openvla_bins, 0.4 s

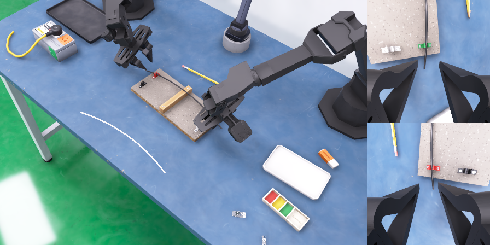R -124 -196 1219, 35 45 82, -54 81 -23, 31. L 104 -13 1087, 11 25 96, 78 -62 8, 35. Camera 911, 3 -60 -80

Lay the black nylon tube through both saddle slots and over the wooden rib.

122 91 91 108 119 138 154 137 103 84 108 112 133 154
